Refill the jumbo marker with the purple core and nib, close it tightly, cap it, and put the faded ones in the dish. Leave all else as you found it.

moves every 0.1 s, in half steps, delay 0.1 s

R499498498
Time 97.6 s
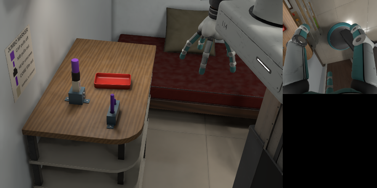C534 R565641513499600500521500402158t500410647i585472647m553573647r447573647l415472647e570479492

E500490
E500467
E500440
E500426
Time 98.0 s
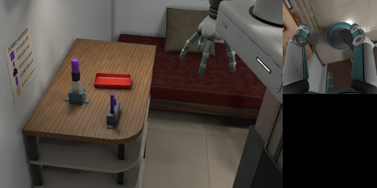C534 R565641513499600500521500402158t500410647i585472647m553573647r447573647l415472647e570479492

E500435
hold
hold
hold
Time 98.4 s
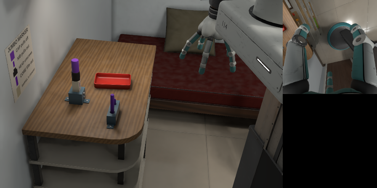C534 R565641513499600500521500402158t500410647i585472647m553573647r447573647l415472647e570479492

hold
hold
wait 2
R484500501502484499500t500503500i497501500m498498500r502498500l503501500
R463502505501464497500t500506500i494502500m496495500r504495500l506502500
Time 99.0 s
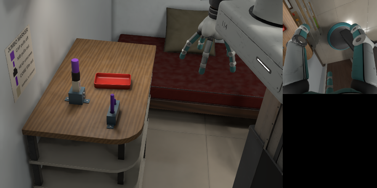C534 R564641513499600500525500403158t500411647i585472647m552572647r448572647l415472647e569479492

R437504509501440497500t500509500i492503500m495493500r505493500l508503500
R418506512500422500500t500510500i491503500m494492500r506492500l509503500
R407506513500412500500t500509500i490503500m494492500r506492500l509503500
R401506512500408500500t500507500i490503500m494491500r506491500l510503500
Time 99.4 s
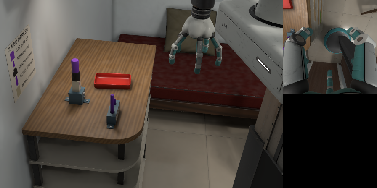C534 R548643516501600500572500431138t500423647i573476647m545562647r455562647l427476647e557482491

R400504513500408500500t500505500i490503500m494491500r506491500l510503500
R402504514498410501500t500505500i490503500m494491500r506491500l510503500
R403506514499412503500t500506500i490504500m494491500r506491500l510503500
R403506514499414503500t500507500i490504500m493491500r506491500l510503500
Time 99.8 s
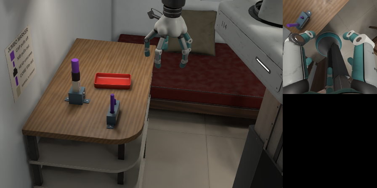C534 R526644519501600500600499493115t500430647i561480647m538551647r462551647l439480647e545486489

R407504513501418502500t500508500i489504500m493491500r507491500l511504500
R416504513501426502500t500509500i489503500m493491500r507491500l511504500
R437502509500444500500t500509500i489503500m493491500r507491500l511504500
R458502505498462501500t500509500i489503500m493491500r507491500l511503500
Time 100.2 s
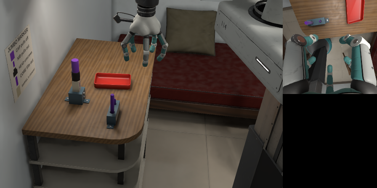C534 R507645522501600500589499546090t500441647i548484647m529541647r470541647l452484647e536491487

R480500503499482503500t500508500i489504500m493491500r507490500l511503500
R497498499t500509500i489504500m496494500r506491500l511504500
R503496498501500502500t500510500i494502500m497495500r503495500l506502500
Rt500511500i496501500m497496500r502497500l504502500
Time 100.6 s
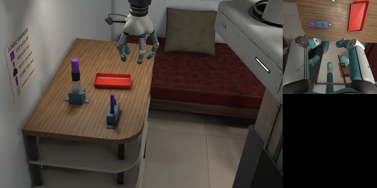C534 R505646523500600500585500553067t500453647i536488647m523532647r477531647l464488647e534492487

Rt500511500
Rt500506500
Rt500502499i497501499m498497499r502498499l503501499
Rt500502500i499500500m500499500r501500500l501500500
Rt500502500
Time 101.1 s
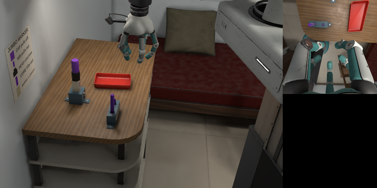C534 R505645523500600500585500553056t500463647i534489647m521528647r479529647l466489647e535492487

Ri501500500m501501500e502502496
hold
Re503504493
Re505504492
Re506506491
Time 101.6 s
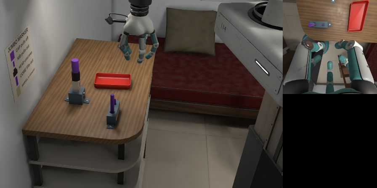C534 R505646523500600500585500553056t500464647i534489647m521529647r479529647l466489647e535493486

Re508506490
Re508506490
Re508506490
R502496499e509508487
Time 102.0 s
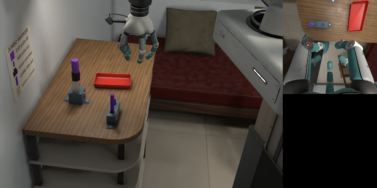C534 R505645523500600500585500553056t500464647i534489647m521529647r479529647l466489647e537494484

Re510510486
Re512512485
Re513512483
Re513514483
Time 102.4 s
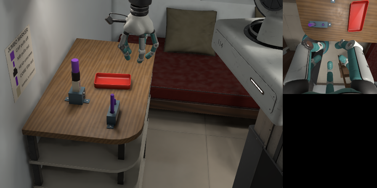C534 R505645523500600500585500553056t500464647i534489647m521529647r479529647l466489647e540497481

Re514514482
Re514516482
Re514518482
Re516518480
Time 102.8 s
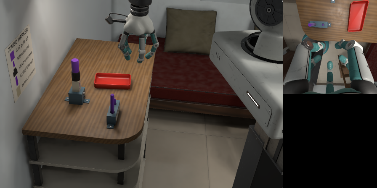C534 R505645523500600500585500553056t500464647i534489647m521529647r479529647l466489647e543500477

Re516520480
Re516520480
Re516520480
Re516522480
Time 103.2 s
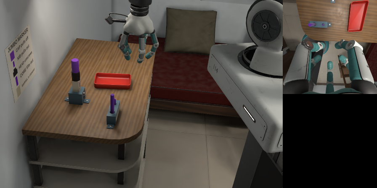C534 R505645523500600500585500553056t500464647i534489647m521529647r479529647l466489647e547504473

Re516524480
Re516524480
Re516524480
Re516526480
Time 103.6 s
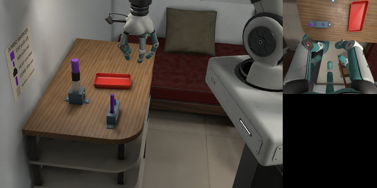C534 R505645523500600500585500553056t500464647i534489647m521529647r479529647l466489647e551509468

Re516528480
Re516528480
Re514528482
Re514528482
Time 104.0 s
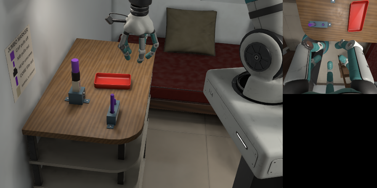C534 R505645523500600500585500553056t500464647i534489647m521529647r479529647l466489647e554515464

Re514530482
Re514530482
Re513530483
Re514530484
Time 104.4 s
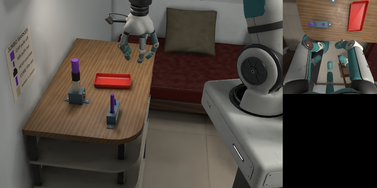C534 R505645523500600500585500553056t500464647i534489647m521529647r479529647l466489647e558522460

Re512532485
Re512532485
Re512532485
Re512532485
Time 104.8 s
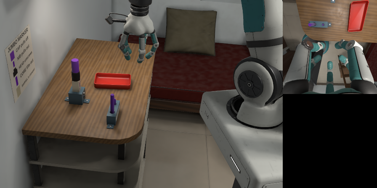C534 R505645523500600500585500553056t500464647i534489647m521529647r479529647l466489647e561529456

Re510534486
Re510534486
Re510534486
Re510532489
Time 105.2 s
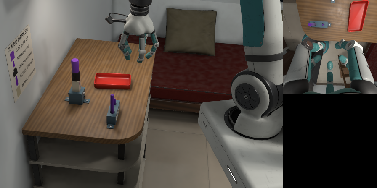C534 R505645523500600500585500553056t500464647i534489647m521529647r479529647l466489647e563536453

Re506528491
Re506524494
Re504520495
R500502500e504518495
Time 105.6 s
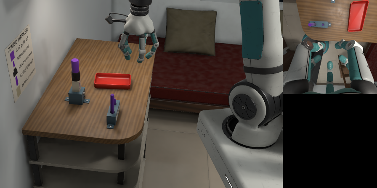C534 R505645523500600500585500553056t500464647i534489647m521529647r479529647l466489647e565541451

Re502516496
Re502514496
hold
Re501510497
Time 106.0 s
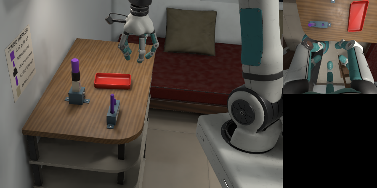C534 R505645523500600500585500553056t500464647i534489647m521529647r479529647l466489647e565544451

hold
hold
hold
hold
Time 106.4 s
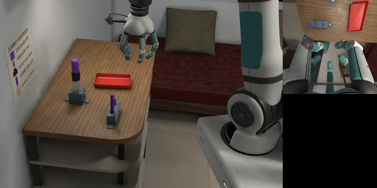C534 R505645523500600500585500553056t500464647i534489647m521529647r479529647l466489647e566545450

R487500501500488500500
R469502503500472500500
R446504508499454498500
R426506511500438500500
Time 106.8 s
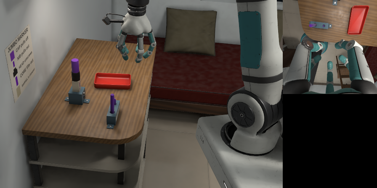C534 R500646523500600500576500565056t500464647i534489647m521529647r479529647l466489647e562547454

R414506514500428500500
R410506514500424500500
R407506513501424502500
R409506512501424502500
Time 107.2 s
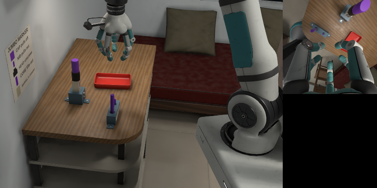C534 R481647527501600500531500595056t500464647i534489647m521529647r479530647l466489647e549553461

R410506514500424500500
R410506514498426501500
R414506514499430503500
R425504512501438502500
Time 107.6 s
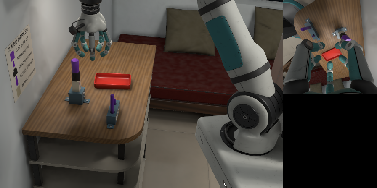C534 R460649530501600500475501597056t500464647i534489647m521529647r479530647l466489647e535564468

R445502506501454502500
R465500505501470502500
R485498502501484502500
hold
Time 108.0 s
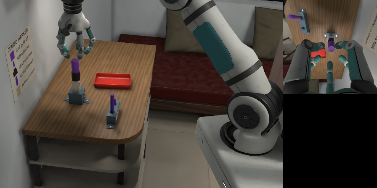C534 R449650532501600500446500584056t500464647i534489647m521529647r479530647l466489647e529570471

hold
hold
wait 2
R503496498
R505496497
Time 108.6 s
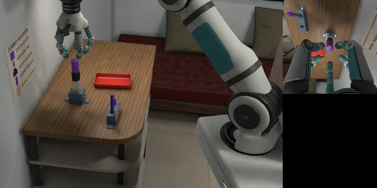C534 R449650532500600500446500584056t500464647i534489647m521529647r479530647l466489647e529570471

hold
hold
hold
R502516496t500504500i496501500m498497500r502496500l504501500
